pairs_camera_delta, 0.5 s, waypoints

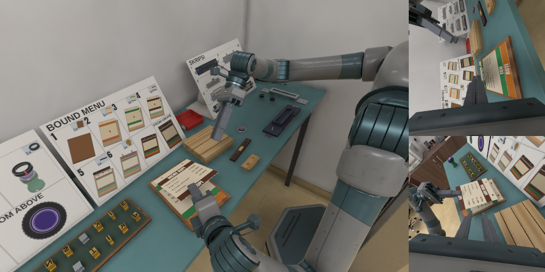R 39 2 722, -34 94 6, -23 -14 96, 28. L -33 155 628, -34 -30 89, 28 87 40, 0. Base. Camera 1454, -5 -78 -63

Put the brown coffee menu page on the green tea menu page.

R: position x=+0 y=+0 z=+0 rotation rx=+0.1 ry=+0.0 rz=-0.1 | L: position x=+2 y=+5 z=+3 rotation rx=-1.2 ry=+1.5 rz=-0.9 | base forward=+0 left=+0 turn_left=+0.0
